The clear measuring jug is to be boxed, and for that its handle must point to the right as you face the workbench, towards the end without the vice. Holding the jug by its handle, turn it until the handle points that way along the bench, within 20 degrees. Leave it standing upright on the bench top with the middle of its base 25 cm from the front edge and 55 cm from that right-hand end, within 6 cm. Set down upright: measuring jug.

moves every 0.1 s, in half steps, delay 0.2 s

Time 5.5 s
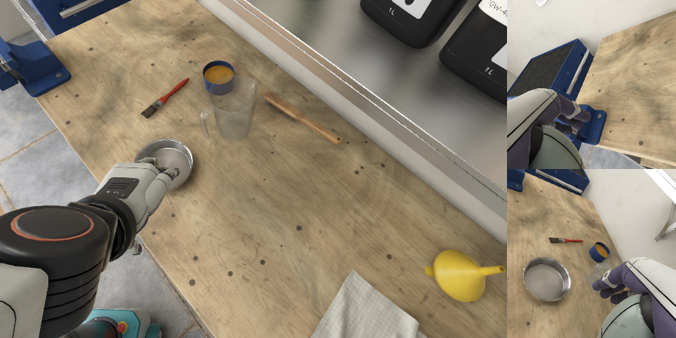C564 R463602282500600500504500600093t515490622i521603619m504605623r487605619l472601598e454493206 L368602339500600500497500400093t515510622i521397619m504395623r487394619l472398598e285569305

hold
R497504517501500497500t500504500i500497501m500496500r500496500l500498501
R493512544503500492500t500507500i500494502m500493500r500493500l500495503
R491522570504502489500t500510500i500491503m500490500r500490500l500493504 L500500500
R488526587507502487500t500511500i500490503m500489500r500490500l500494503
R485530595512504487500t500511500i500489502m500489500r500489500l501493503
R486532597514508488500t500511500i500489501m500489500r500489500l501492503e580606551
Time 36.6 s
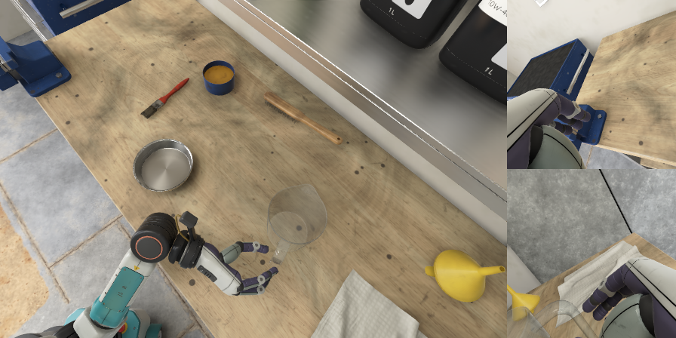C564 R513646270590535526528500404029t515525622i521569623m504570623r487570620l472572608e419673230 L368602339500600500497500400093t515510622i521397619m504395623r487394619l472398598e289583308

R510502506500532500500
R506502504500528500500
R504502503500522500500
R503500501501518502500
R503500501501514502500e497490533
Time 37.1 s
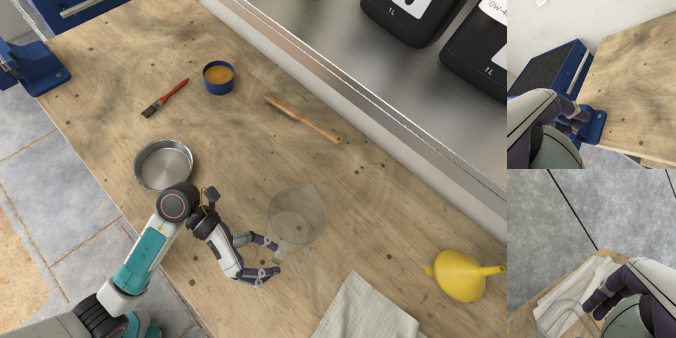C564 R515647271594534499499500400029t515525622i521569623m504570623r487570620l472572608e425670241 L368602339500600500497500400093t515510622i521397619m504395623r487394619l472398598e289583308

hold
R498500501500502500500
hold
hold
R504498494t500502500i500499500m500498500r500497500l500502500
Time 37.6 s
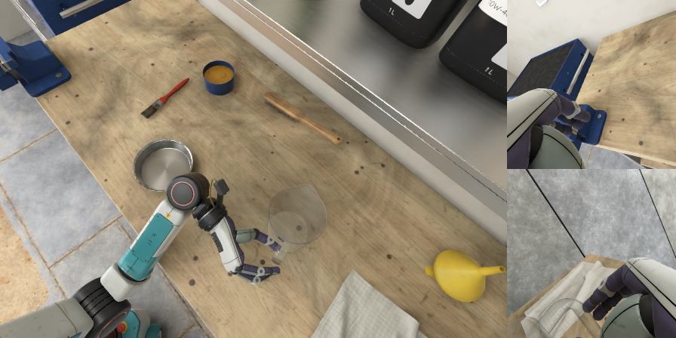C564 R515647271593535490489500401029t515525622i521569623m504570623r487570620l472572608e425668248 L368602339500600500497500400093t515510622i521397619m504395623r487394619l472398598e289583308

R506496490t500506500i500496500m500495500r500494500l500498500
Rm500495500
Rt500505500i500496500m500495500r500494500
Rt500504500i500495500m500495500r500494500l500497500
Rt500504500m500495500r500494500
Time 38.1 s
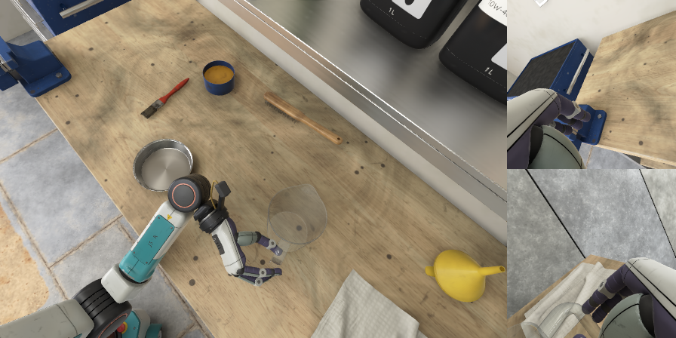C564 R516647270593535490489500401020t515530622i521566623m504565623r487564620l472570608e425668247 L368602339500600500497500400093t515510622i521397619m504395623r487394619l472398598e289583308

Rt500504500i500495499m500495500r500494500l500497500
Rt500504500i500496499m500495500r500494500l501497500
Rt500504500m500494500r500494500l501495500
R500498500t500504500i500501501m500497500l500493500
R502486499t500506498m500499499r500501500l500492500
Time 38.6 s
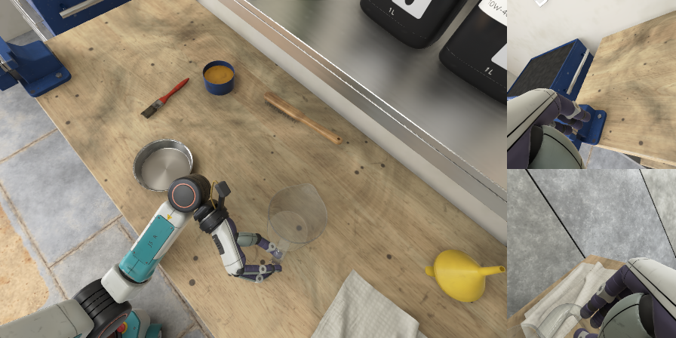C564 R516647270593535490489500401009t515535622i521560622m504558623r487555620l472566608e425668247 L368602339500600500497500400093t515510622i521397619m504395623r487394619l472398598e289583308

R501474497t502517492i500495499m500496497
R499466498t503526487i500489497m501493496
R497464499t504525486i500488496m501490495r501498499e499492521
R500474500t505526487i499488496m501487495r501490496l500498500e496494518
Rt505525488l500497500
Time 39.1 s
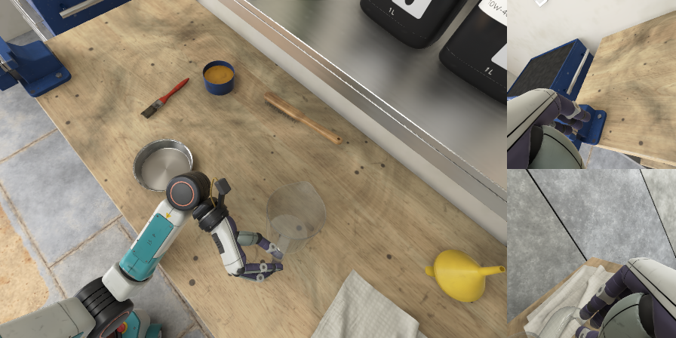C564 R516642270593535489489500401005t514539621i521558622m504559623r487558621l472558608e426666250 L368602339500600500497500400093t515510622i521397619m504395623r487394619l472398598e289583308

Rr501489496
Rr502492497
R499498498502498499500
R501498502502492499500
R504500504502486499500
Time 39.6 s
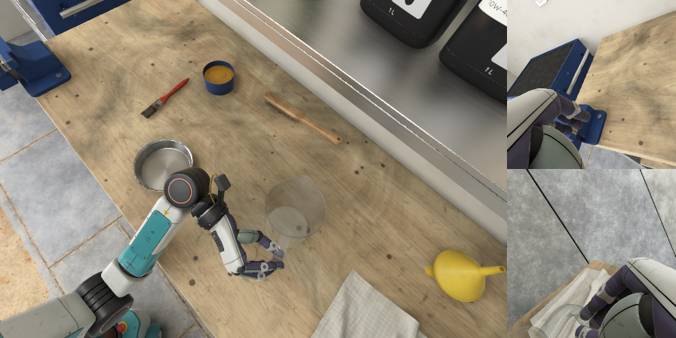C564 R517640270593535490489500401004t515538621i520558622m504557623r487554619l472555607e426666250 L368602339500600500497500400093t515510622i521397619m504395623r487394619l472398598e289583308

R509498504502480499500
R512498505500474500500
R513498507500470500500
R513498507502468499500r500495498
R514498506502468499500
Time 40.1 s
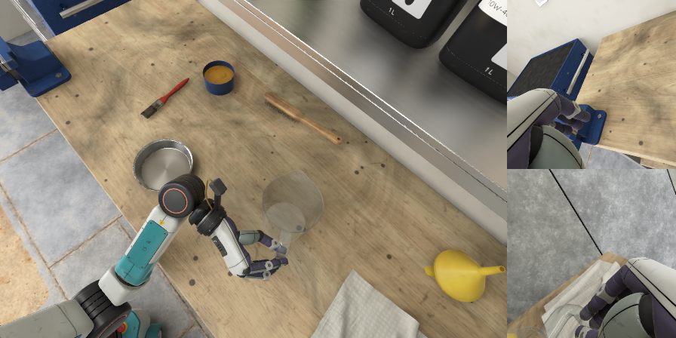C564 R519640271594535504504500400004t516538621i520558622m504557623r488554620l472555607e425668246 L368602339500600500497500400093t515510622i521397619m504395623r487394619l472398598e289583308

R514498506500468500500
R515498508500468500500e509508455
R513498509502470499500e511506456
R513498507502472499500
R512498505500474500500
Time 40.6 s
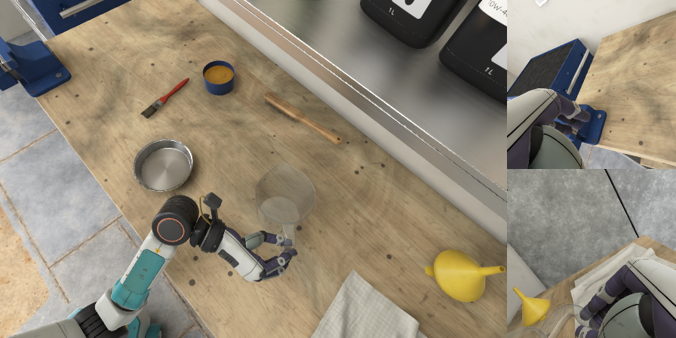C564 R522640275588535532535500406004t515538621i520558622m504557623r487554620l472555607e425671235 L368602339500600500497500400093t515510622i521397619m504395623r487394619l472398598e289583308

R512498505500476500500
R512498505502476499500
R512498505502476499500
R511498504500478500500
R511498504500480500500e518494464
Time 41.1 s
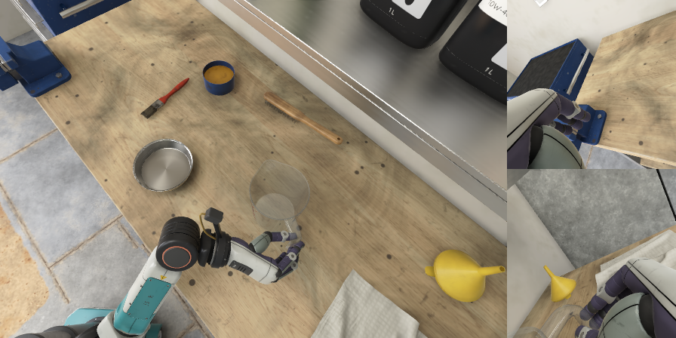C564 R526639278576534555559499419004t515538621i520558622m504557623r487554620l472555607e429671223 L368602339500600500497500400093t515510622i521397619m504395623r487394619l472398598e289583308

R509498504500482500500e519492466
R509498504503482501500
R509498504503484501500
R508498503500486500500
R506500504500486500500
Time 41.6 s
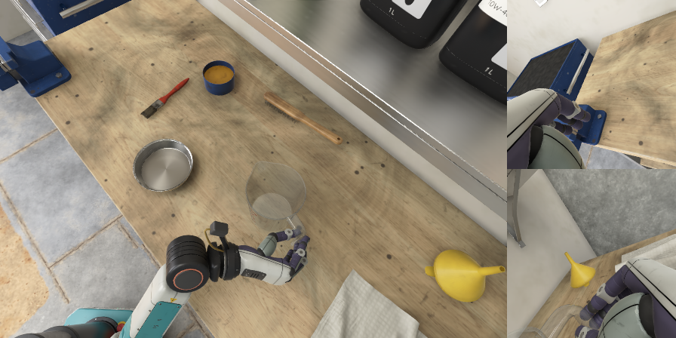C564 R528639280565534568573500431004t516538621i520558622m504557623r487554620l472555607e433670214 L368602339500600500497500400093t515510622i521397619m504395623r487394619l472398598e289583308

R505506502501488502500
R504512500501490502500m500488494r501494498
R503516501
R500520500500496500500
R500520500
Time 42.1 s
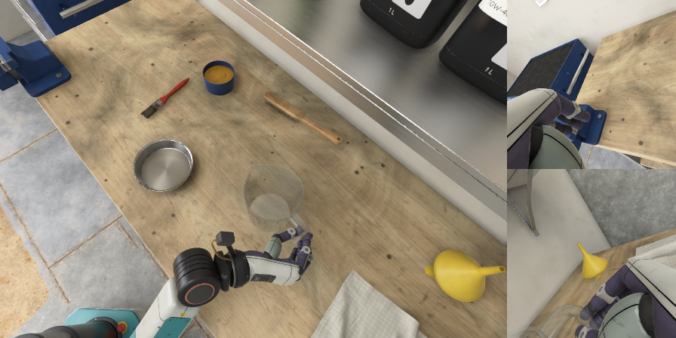C564 R530642281557534575580499440004t515538621i520558622m503557623r487554620l472555607e434668209 L368602339500600500497500400093t515510622i521397619m504395623r487394619l472398598e289583308

R500518500e495502494
R500514500e496500496
R499508498e495502498
R499504498e497502499
hold
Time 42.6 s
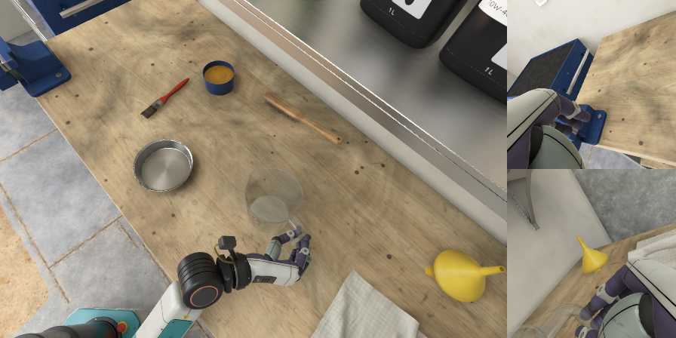C564 R530647281556534576581499441004t515538621i520558622m502556623r487553620l472555607e432669208 L368602339500600500497500400093t515510622i521397619m504395623r487394619l472398598e289583308

hold
hold
hold
R499496498
hold
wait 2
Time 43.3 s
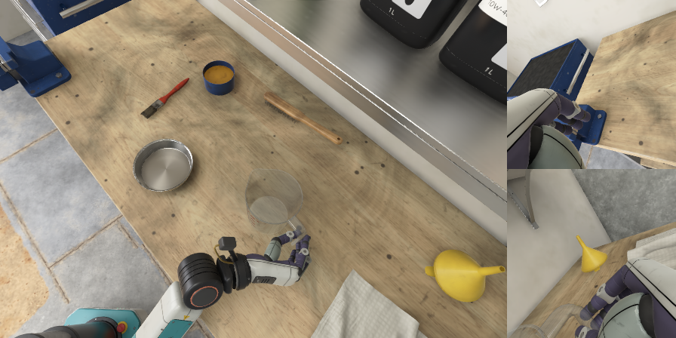C564 R530647281556535575581499441004t515538621i520558622m502556623r487553620l472555607e432669208 L368602339500600500497500400093t515510622i521397619m504395623r487394619l472398598e289583308

Rt501513495i500494499m501494498r500498499
Rt500501500i500501500m500499500r500499500
Rt500499500m500501500r500501500l500501500
Ri500501500
Rt500500499i500501500m500501499r500501500l500502500
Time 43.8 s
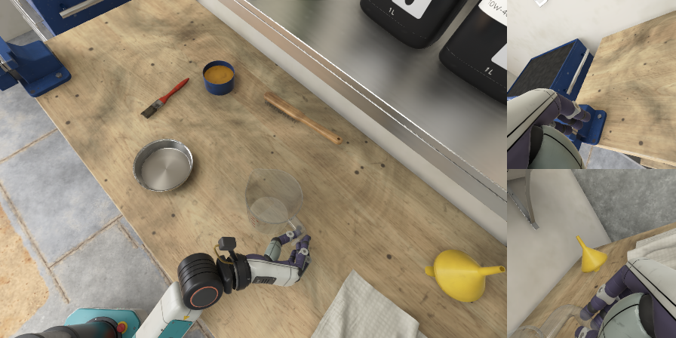C564 R530647281556534576581499441007t515537622i520559622m502557624r487554620l472555607e432669207 L368602339500600500497500400093t515510622i521397619m504395623r487394619l472398598e289583308

Rt500500499i500502500m500501499r500502500l500502500
Rt500496499i500506500m500505499r500506500l500505500
Rt500490500i500511501m501510500r500514500l498513501
Ri500511500m501510500r501510500l500510500
Ri501508500r501508499l500509500
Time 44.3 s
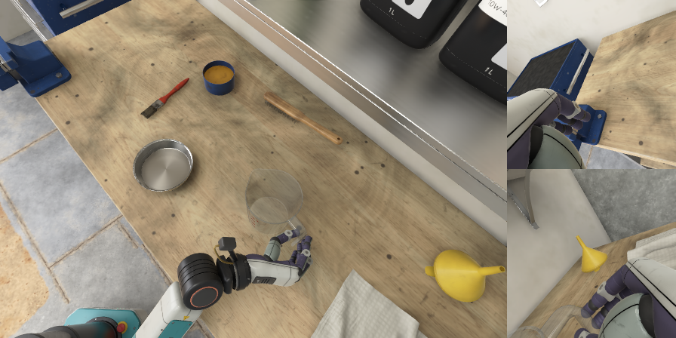C564 R530647281556534576581500441013t515534621i520563622m502561622r487559620l472559608e432669208 L368602339500600500497500400093t515510622i521397619m504395623r487394619l472398598e289583308

Ri501503500m501503500r500504499l501506500
Ri501500500r500503500
R495498494i500498500
R487498484
R478496471i500497500
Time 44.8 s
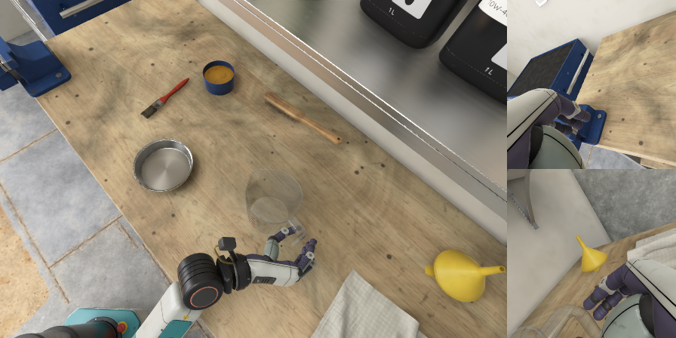C564 R530647281556534576581500441030t515525622i521572623m504570623r488570619l472572608e432669207 L368602339500600500497500400093t515510622i521397619m504395623r487394619l472398598e289583308

R471496461
R467488452e473498455
R462478447e474494448
R461470446e475492450
R462464447e478490453
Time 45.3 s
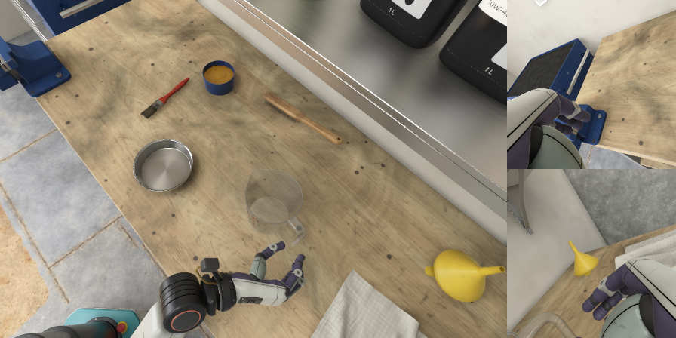C564 R521644270556534576581500441029t515525622i521569623m504570623r488570620l472572608e425669197 L368602339500600500497500400093t515510622i521397619m504395623r487394619l472398598e289583308

R466464455e484490459
R472470463e486492467
R483480475e491494478
R492490488e497496490
Re499500498
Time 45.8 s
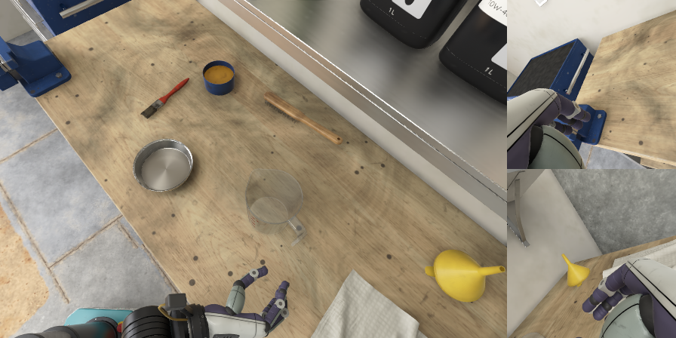C564 R513636259556534576581500441029t515525622i521569623m504570623r488570620l472572608e420667187 L368602339500600500497500400093t515510622i521397619m504395623r487394619l472398598e289583308

R500500500
hold
hold
hold
hold
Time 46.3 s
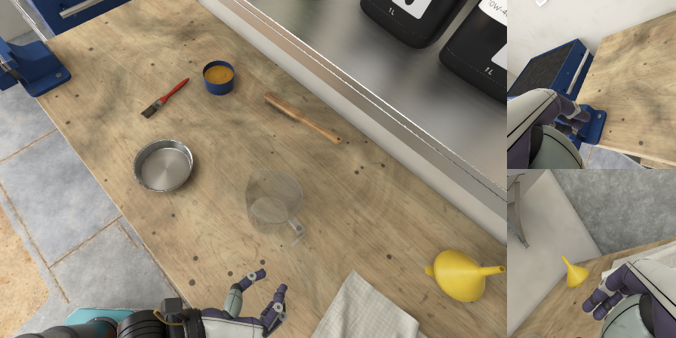C564 R513635258556534576581500441029t515525622i521569623m504570623r488570620l472572608e420667187 L368602339500600500497500400093t515510622i521397619m504395623r487394619l472398598e289583308

hold
hold
hold
hold
hold
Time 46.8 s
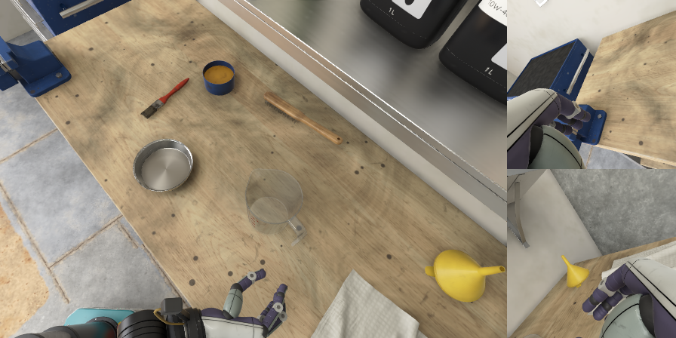C564 R513635258556534576581500441029t515525622i521569623m504570623r488570620l472572608e420667187 L368602339500600500497500400093t515510622i521397619m504395623r487394619l472398598e289583308

done
